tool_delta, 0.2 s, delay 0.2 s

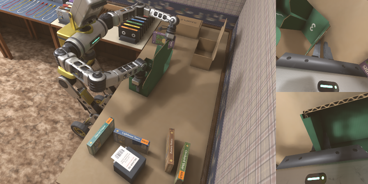R 47 969 876, 0 100 0, 49 0 87, 9. L 238 906 1227, -24 88 -40, 2 42 91, 11. Base. Camera 1009, 3 75 66, 100 -4 0

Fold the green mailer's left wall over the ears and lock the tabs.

R500500507500501500491 L531445483500500523569 B500500500
